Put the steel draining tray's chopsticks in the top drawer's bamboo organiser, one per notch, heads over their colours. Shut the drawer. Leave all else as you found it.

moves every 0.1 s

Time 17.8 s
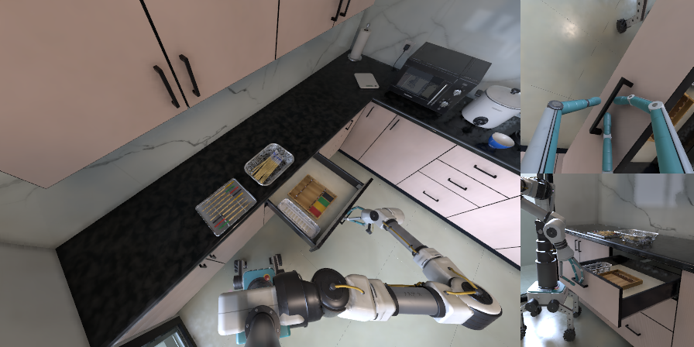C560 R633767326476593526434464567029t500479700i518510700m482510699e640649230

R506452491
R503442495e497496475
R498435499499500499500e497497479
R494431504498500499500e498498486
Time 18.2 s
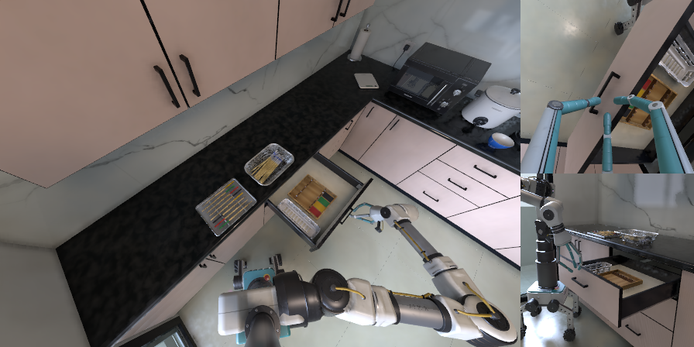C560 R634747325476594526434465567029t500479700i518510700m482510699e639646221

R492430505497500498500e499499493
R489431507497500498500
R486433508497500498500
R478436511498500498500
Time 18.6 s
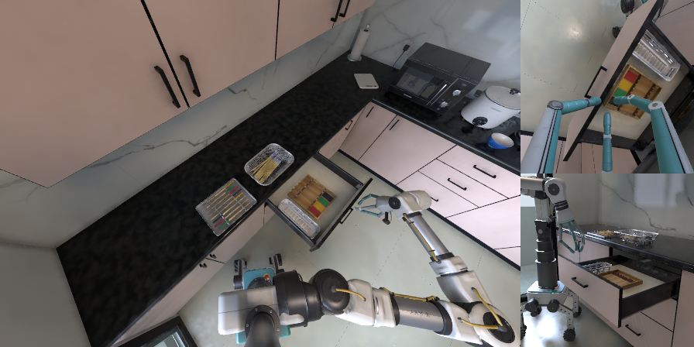C560 R631724328479595522434469568029t500479700i518510700m482510699e638646219

R469441514498500498500
R457451516498501498500
R448462518497501498500
R440475520497500498500e504508537
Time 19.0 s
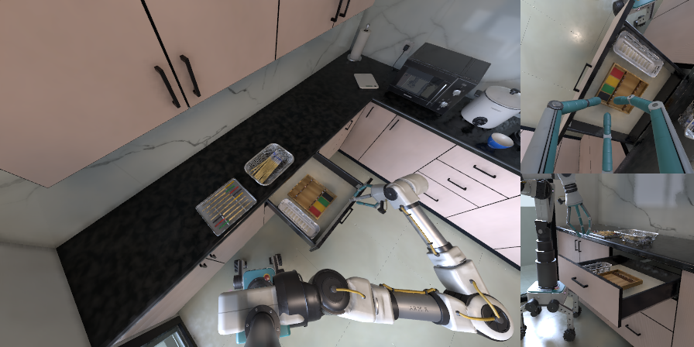C560 R617708333482596520434473570029t500479700i518510700m482510699e640646226

R436485521497500498500
R434492521498500498500
R433496520498500498500
R433498519498500498500
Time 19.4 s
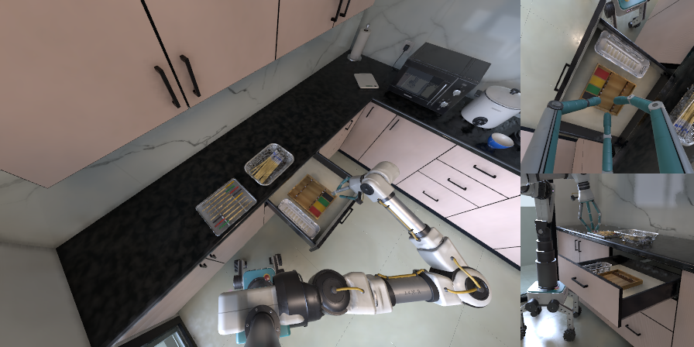C560 R594706341484597517433477570029t500479700i518510700m482510699e640648242

R433499518498500498500
R432499516498501498500
R431499513498501498500
R431498510498501498500
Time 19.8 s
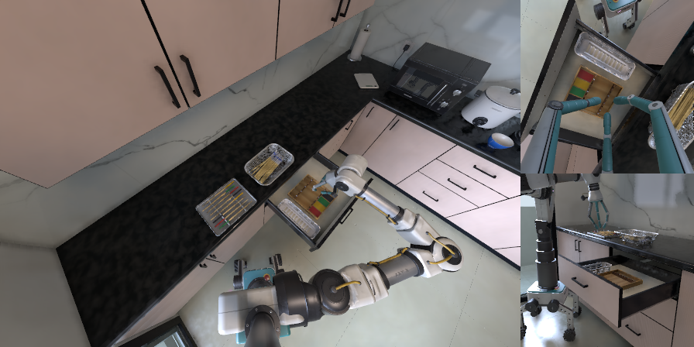C560 R571706346487598514433481572029t500479700i518510700m482510699e637651263

R431498507497500498500
R430498504497500498500
R430498500498500498500e471505556
R430499496498500498500e467503554
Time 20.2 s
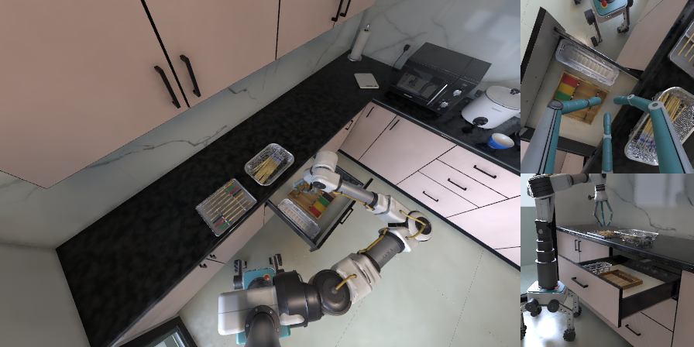C560 R548705347490599511433485572029t500479700i518510700m482510699e628654284

R431499493498500498500e463500552
R431498489498500498500
R432498486498501498500
R432499482497501498500
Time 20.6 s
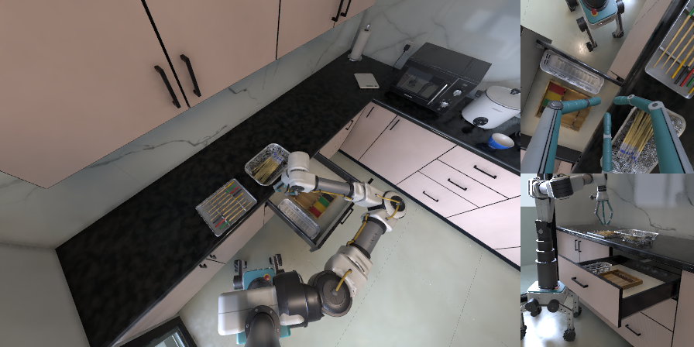C560 R524705343493599508433489573029t500479700i518510700m482510699e614654303

R433499480497500498500
R433499478497500498500
R434498477498500498500
R434499476498501498500e442495533
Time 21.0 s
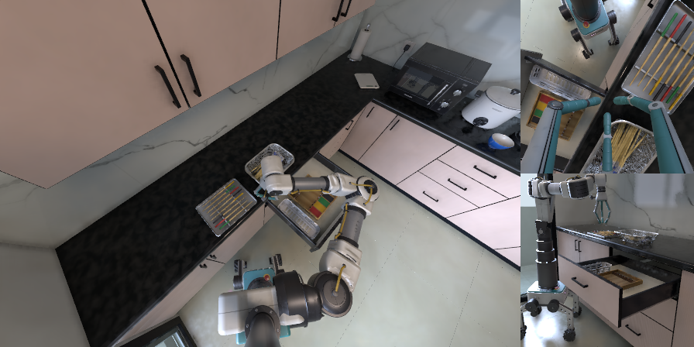C560 R502705336496600505433494574029t500479700i518510700m482510699e595654318

R434499476498500498500e442491529
R434499476498500498500e442480524
R435498476497500499500e440478519
R435498476498501499500
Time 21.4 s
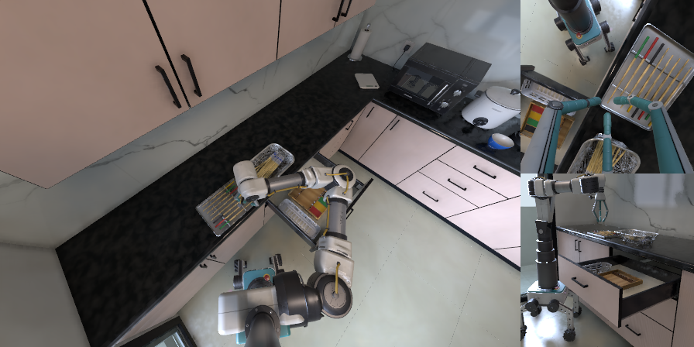C560 R479705328499600502433498574029t500479700i518510700m482510699e573648328

R436501476498500499500
R440510478
R447519480499500500500
R464526485
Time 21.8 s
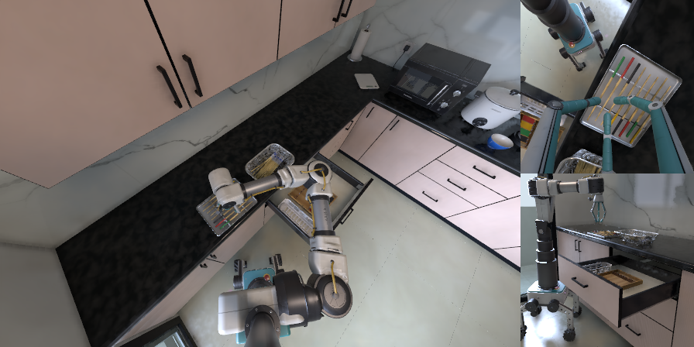C560 R460710321501600500433501574029t500479700i518510700m482511699e552647332

R480528491
R493519497
hold
hold
